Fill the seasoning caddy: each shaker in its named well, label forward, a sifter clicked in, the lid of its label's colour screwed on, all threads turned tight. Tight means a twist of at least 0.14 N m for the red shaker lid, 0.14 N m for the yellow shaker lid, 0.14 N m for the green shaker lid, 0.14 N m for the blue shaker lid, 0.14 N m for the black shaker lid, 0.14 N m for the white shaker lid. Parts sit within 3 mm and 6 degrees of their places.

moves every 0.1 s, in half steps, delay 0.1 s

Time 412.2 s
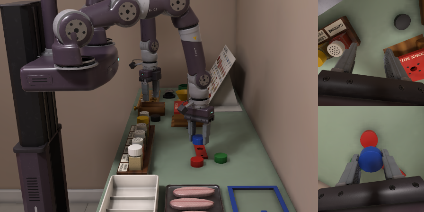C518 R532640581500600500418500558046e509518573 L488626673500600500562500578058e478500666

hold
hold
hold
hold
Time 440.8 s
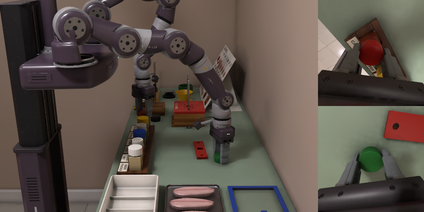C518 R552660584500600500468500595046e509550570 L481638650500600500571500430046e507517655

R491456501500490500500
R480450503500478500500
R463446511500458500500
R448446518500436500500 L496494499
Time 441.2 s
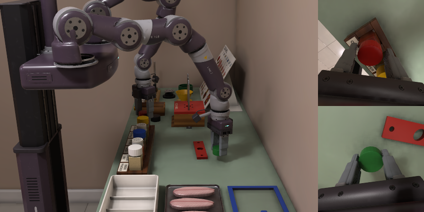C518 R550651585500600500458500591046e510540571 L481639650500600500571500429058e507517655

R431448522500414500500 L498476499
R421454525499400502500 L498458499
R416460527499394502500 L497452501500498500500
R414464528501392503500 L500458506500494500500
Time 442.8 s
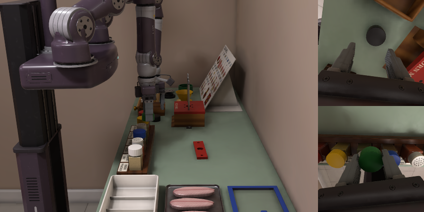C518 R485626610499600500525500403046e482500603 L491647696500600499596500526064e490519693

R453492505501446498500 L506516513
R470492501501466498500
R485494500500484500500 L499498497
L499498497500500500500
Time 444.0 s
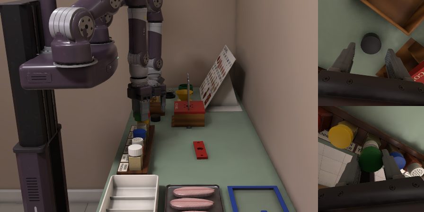C518 R480629614500600500557500418046e475502608 L492650699500600500594500533064e489524695

R498522499
R497518497
R497516497
R498510499
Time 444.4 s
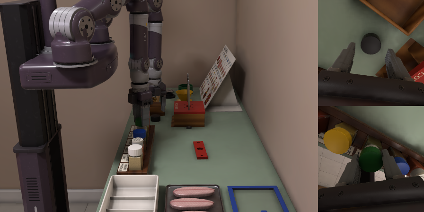C518 R480634614500600500557500418046e476507609 L492650699500600500594500533064e489524695

hold
hold
hold
R499502497500500500506
R499508497
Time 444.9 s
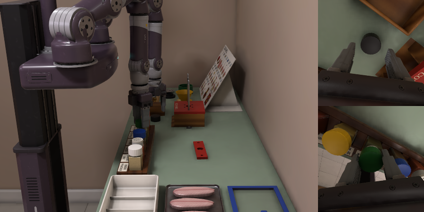C518 R480635615500600500557500418046e477508610 L492650699500600500594500533064e489524695

R498510499
R498508499500504500500
R498504499501528498500
R500504500501556498500
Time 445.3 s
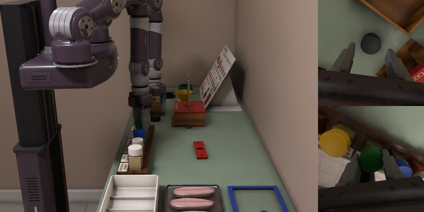C518 R480637614500600500557500418046e477510610 L492650699500600500594500533064e489524695

R500504500500584500500
R500504500500604500500
R500504500501614498500
R500502500501616498500
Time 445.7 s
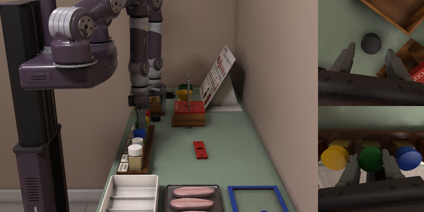C518 R480637614500600500505500400046e477510610 L492650699500600500594500533064e489524695

R500502500503618499500
R502502501503616499500
R501502503502616501500
R501502503501616498500
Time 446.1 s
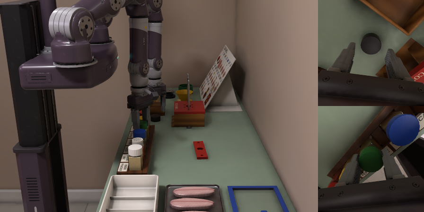C518 R480637614500600500430500429046e477510610 L492650699500600500594500533064e489524695

R501502503501618498500
R502502501503616499500
R502502501503618497500
R502502501503618497500
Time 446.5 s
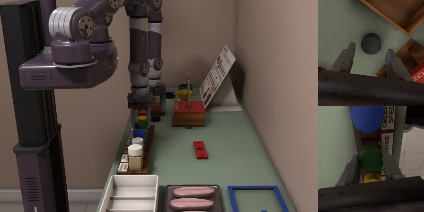C518 R480637614500600499400500504046e476511610 L492650699500600500594500533064e489524695

R502502501503616499500
R502502501503616499500
R502502501501616498500
R502502501501616498500
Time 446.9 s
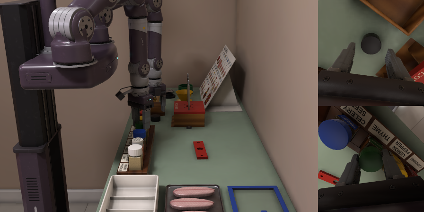C518 R480637614500600500436500577046e475511607 L492650699500600500594500533064e489524695

R500502500501616498500
R500502500501616498500e500504500
R500502500501616498500e500504500
R502502501501616498500e501504498
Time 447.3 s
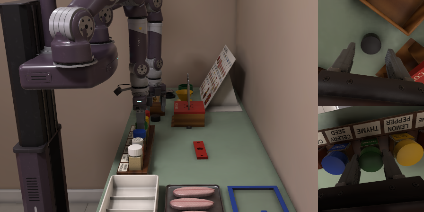C518 R480637614500600500514500599046e475511607 L492650699500600500594500533064e489524695

R500502500501616498500e501502498
R500502500501616498500e500502500
R500502500501616498500e500502500
R500502500501614498500e502502501
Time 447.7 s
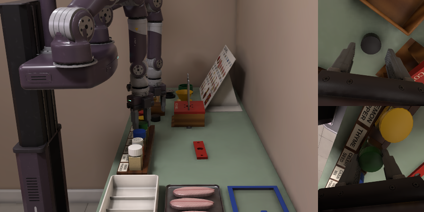C518 R480637615500600500583500556046e475511607 L492650699500600500594500533064e489524695

R500502500501598498500e502502501
R500502500501576498500e502502501
R500502500500544500500e500502500
R500502500502518501500e521500530
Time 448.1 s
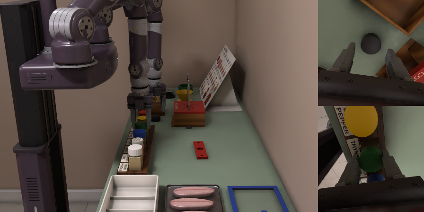C518 R480637615500600500600500490046e475511607 L492650699500600500594500533064e489524695

Re519500529
Re519500527
hold
hold
R500502500503502499512
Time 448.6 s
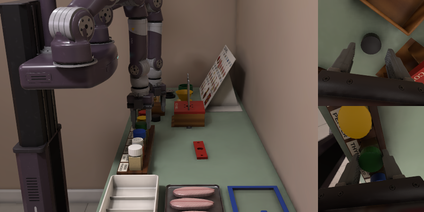C518 R480637615500600500599500483046e475511607 L492650699500600500594500533064e489524695

hold
R500500500500500500500
R499498497
R497498497500496500500 L498500499
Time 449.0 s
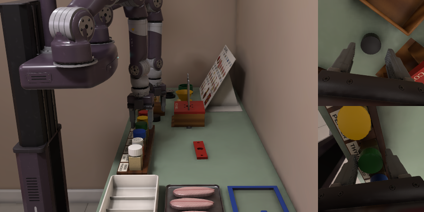C518 R480638615500600500598500483058e475512607 L492650699500600500594500533064e489524695

R497498497502474501500 L496512500
R497498497502446501500 L495526502
R499500497500418500500 L496538500
R499500497500398500500 L497540501
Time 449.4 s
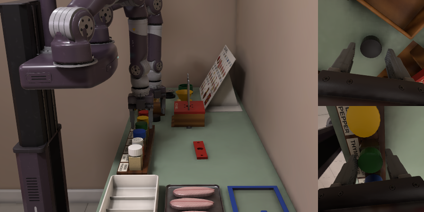C518 R480638615500600501600500509058e475512606 L492654699500600499594500533064e489527696

R498498499500390500500 L498530499
R496498499502390501500 L498516499500500500476
R495498496502390501500 L497506497
R497498497500390500500
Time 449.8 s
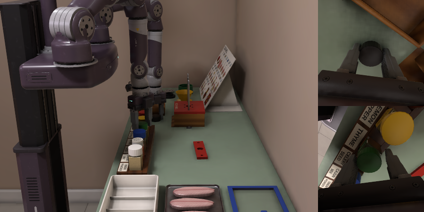C518 R480638615500600500564500577058e475511607 L492660700500600499594500533046e489533696

R499498497500388500500
R499500497500388500500 L498500499502500501492
R499500497502390501500
R497500497502390501500
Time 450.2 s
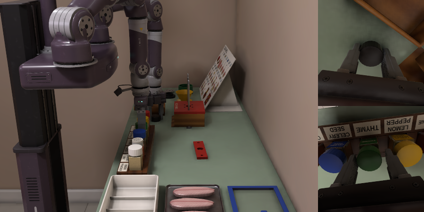C518 R480637615500600500487500599058e475511607 L491660700500600500594500533046e489533696

R496498499500390500500 L501500498501500498500
R496498499500390500500
R497500497500388500500 L498500499
R499500497502390501500
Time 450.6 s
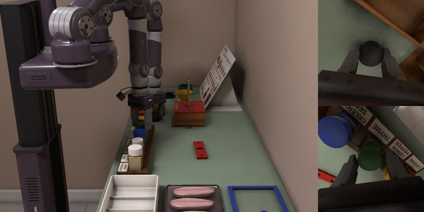C518 R480637615500600500420500559058e474511606 L492660699500600500594500534046e489533696

R499498497502390501500
R497498497500390500500
R498500499500390500500
R498498499500390500500
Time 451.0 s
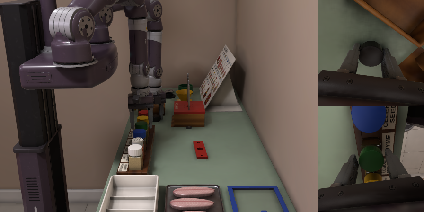C518 R480638615500600500401500483058e475511607 L491660700500600500594500534046e489533696

R498498499500390500500e497500501
R498498499500390500500e499500502
R498500499502390501500e500502500
R499500497502394501500e502500501
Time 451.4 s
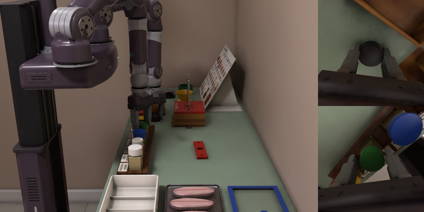C518 R480637615500600500445500417058e475511607 L491660700500600500594500534046e489533696

R499498497500408500500e500502500
R499498497500430500485e497500501
R498498499500460500500e498502499
Re474508462
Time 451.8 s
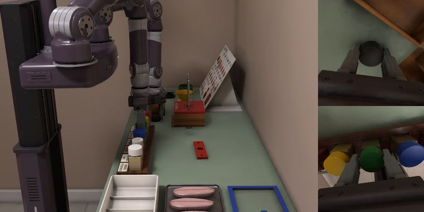C518 R480638615500600500502500400046e475511607 L491660700500600500594500534046e489533696

Re474508462
R498498499500506500500e474508462
R498500499500528500496
R498500499500558500500e504500506
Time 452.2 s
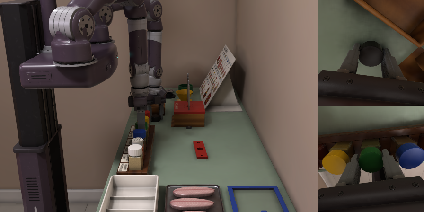C518 R480638615501600500502500400046e474511606 L491660700500600500594500533046e489533696

R500500500500588500500e503500503
R500500500501608498500e500500500
R498500499503618499500
R497500501503618499500
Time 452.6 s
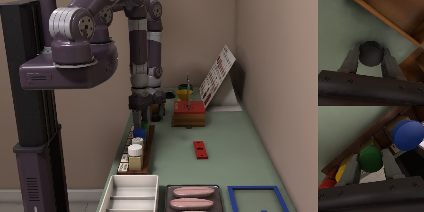C518 R480638614500600500440500420046e475512607 L491660700500600500594500534046e489533696

R499500502502618501500
R499500502500618500500
R500500500500618500500
R498500499503618499500
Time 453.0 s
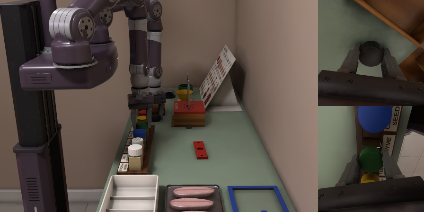C518 R480638615500600499400500492046e475512607 L491660700500600500594500534046e489533696

R498500499503618499500
R499500497501618498500
R499500497500618500500
R498500499500618500500
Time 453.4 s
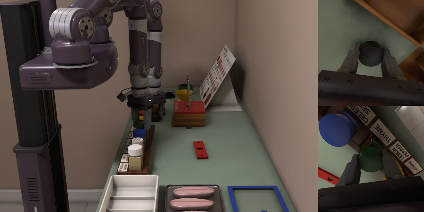C518 R480638615501600500429500571046e475512608 L491660700500600500594500534046e489533696

R498500499500616500500
R497500501501616503500
R499500502501616503500
R499500502502618501500
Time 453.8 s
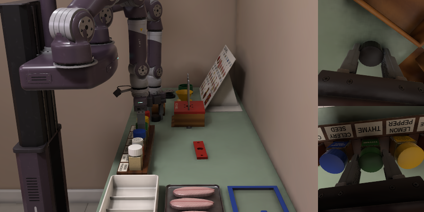C518 R480638614500600500506500600046e474512607 L491660700500600500594500533046e489533696

R501500503500618500500
R501500503500616500500
R501500503501618498500
R501500503501614498500
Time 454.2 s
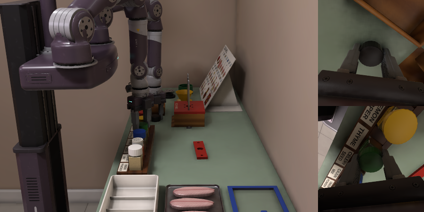C518 R480638614499600499579501562047e475512607 L491660700500600500594500534046e489533696

R501500503501602498500
R501498503501580498507
R502498501501546498505
R502498501501518498500
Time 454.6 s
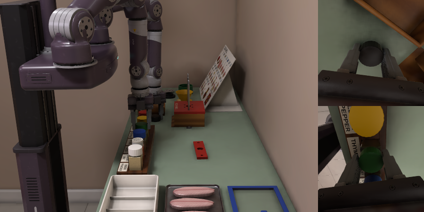C518 R480638615499600500600501502047e475512607 L491660700500600500594500534046e489533696

hold
hold
hold
hold
R500498500501500498512
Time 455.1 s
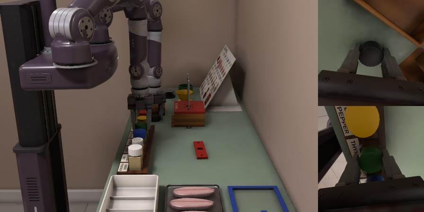C518 R480638615499600500600501498046e475512607 L491660700500600500594500534046e489533696

hold
hold
R499500497
R499490497 L499488497500498500490
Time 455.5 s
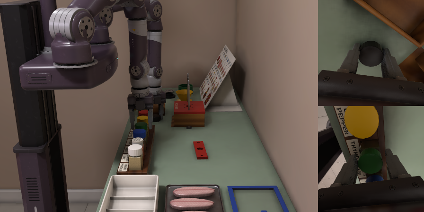C518 R480638615500600500600500498058e475512607 L491660700500600500594500533046e489533696

R499474497 L500468496
R499460497 L497446481500488500500
R498456495 L494432461500474500500
R497460490 L489422435500456500500
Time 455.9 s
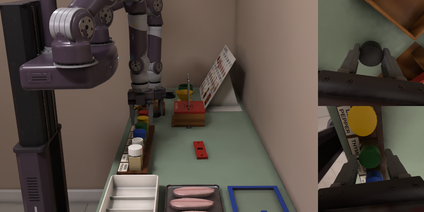C518 R480632615500600500600500498058e475507607 L491653697501600500592500539046e489528695

R497470486 L486418411500438500500
R500478468 L484420393499424502500
R503484443 L482424381499416502500
R508488415 L483432375497412501500
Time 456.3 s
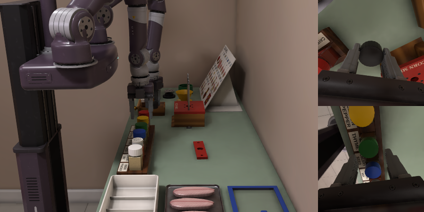C518 R481626611500600500600500498058e475501604 L489636679500600501565499576046e494512684

R510494388 L481442374498410499500
R510498371 L481456374498410499500
R511500364500500500500 L480468376498412499500
R513502363 L480478376498410499500e525488344
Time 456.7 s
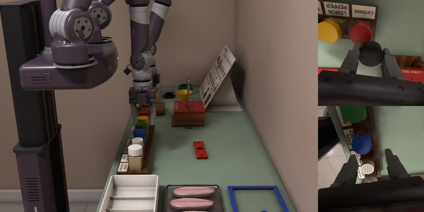C518 R484625588500600501600500498058e476499584 L486626653500600501506499600046e502502660

R513504365e508502436 L482484377498410499500e505492336
R513504365497500501500 L482492377498410499500
R515504358 L482496377498412499500
R514506357 L482498377498412499500
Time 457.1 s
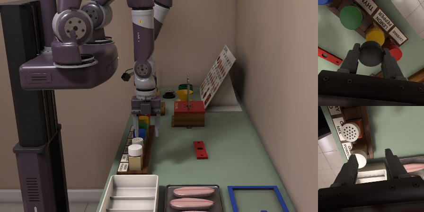C518 R488626560499600501600501498058e478500561 L483623627500600501445499584046e502499625

R513506365498500499500 L482500377498410499500
R513506370 L484502377496412499500
R515506370e537506390 L484504377496412500500
R514508379e543506390 L485504386497418501500e462498455
